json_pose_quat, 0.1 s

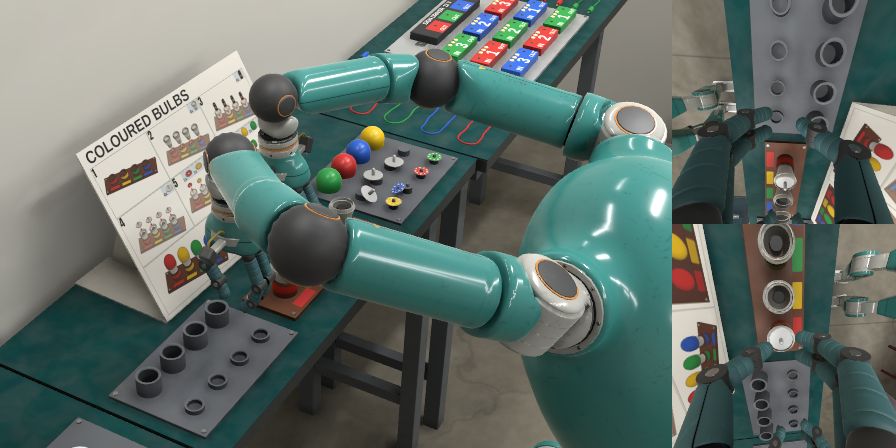R 538 65 121, -8 -5 -100, -100 1 8, 24, tips 0 -21 145, 12 20 146, -12 20 147. L 531 234 107, -1 0 -100, 100 -2 -1, 26, tips 0 22 146, 12 -21 147, -12 -21 146. Base. Camera -173 1337 1143, 36 -74 -57, -89 -45 2
{"right": {"position": [0.538, 0.065, 0.121], "rotation": [0.044, 0.702, -0.711, -0.009], "gripper": 0.024, "thumb": [0.000, -0.021, 0.145], "index": [0.012, 0.020, 0.146], "middle": [-0.012, 0.020, 0.147]}, "left": {"position": [0.531, 0.234, 0.107], "rotation": [0.004, -0.714, -0.701, 0.002], "gripper": 0.026, "thumb": [0.000, 0.022, 0.146], "index": [0.012, -0.021, 0.147], "middle": [-0.012, -0.021, 0.146]}, "base": [0.000, 0.000, 0.000]}

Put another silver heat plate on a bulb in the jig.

{"right": {"position": [0.537, 0.017, 0.135], "rotation": [0.042, 0.702, -0.711, -0.006], "gripper": 0.025, "index": [0.012, 0.021, 0.146], "middle": [-0.012, 0.021, 0.147]}, "left": {"index": [0.012, -0.022, 0.147]}}
